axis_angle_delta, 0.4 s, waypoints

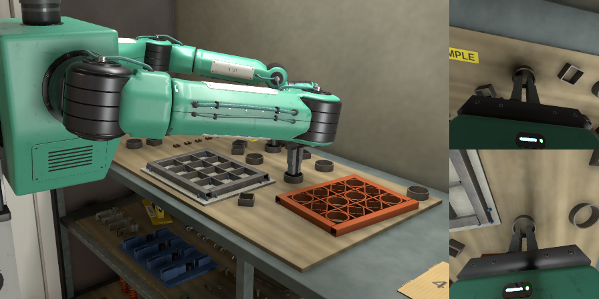R 677 -37 906, -1 0 -100, 99 13 -1, 10. L 777 192 906, 0 0 -100, 13 -99 0, 9. Base. Camera -190 -1064 1422, 50 80 -33, 85 -53 1

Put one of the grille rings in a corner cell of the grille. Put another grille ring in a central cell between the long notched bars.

right position: 0.0 0.0 -1.5; rotation: -0.38 0.92 0.05 0.2; gripper: 2.8
left position: -0.1 0.0 -1.6; rotation: -0.26 -0.91 0.32 0.1; gripper: 2.8
base: 0.0 0.0 0.0
